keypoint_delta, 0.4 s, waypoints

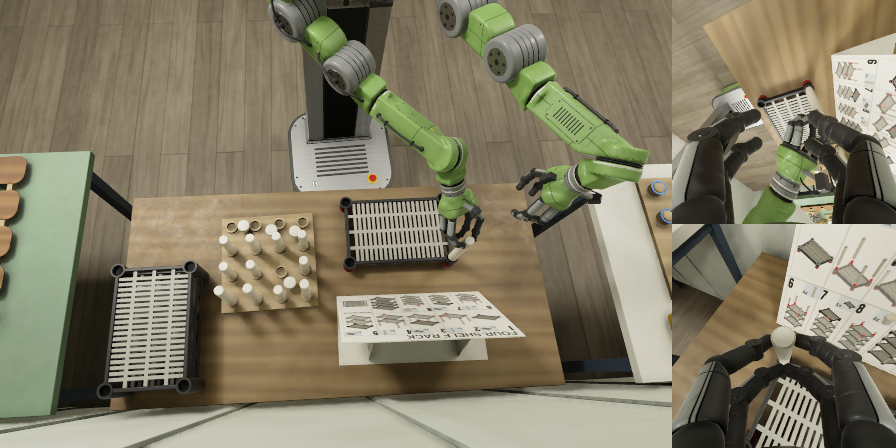R 357 1075 344, 33 76 -57, -87 0 -50, 19, tips 18 -18 146, 18 17 147, -18 5 143, -18 -6 143. L 468 939 391, -26 96 8, -31 0 -95, 52, tips 18 34 147, 18 -34 146, -18 -34 146, -18 34 146. Base. Camera 1266, 2 94 33, 100 -2 0

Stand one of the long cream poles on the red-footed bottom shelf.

R500523500486499492512499507t500519492i500473488m500486493r500514493 L500500500498500496501500504t500500500i500500500m500500500r500500500 B500500500
